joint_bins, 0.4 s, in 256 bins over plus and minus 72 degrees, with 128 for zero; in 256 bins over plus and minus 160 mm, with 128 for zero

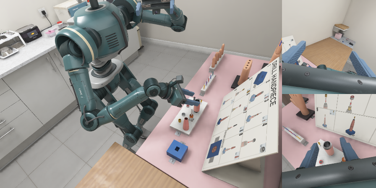R joints 22 30 -29 112 -143 57 4, 539 -110 918, 69 48 -54, 58 -82 0, 53. L joints 67 21 -38 130 -119 58 30, 372 -69 1273, 34 -94 -7, -94 -35 6, 110. Torso joints 394. Base. Camera 661 -654 1471, -44 60 -67, 87 46 -16

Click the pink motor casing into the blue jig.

128 126 127 126 126 127 128 95 128 128 128 128 128 128 128 255 128 128 128 128
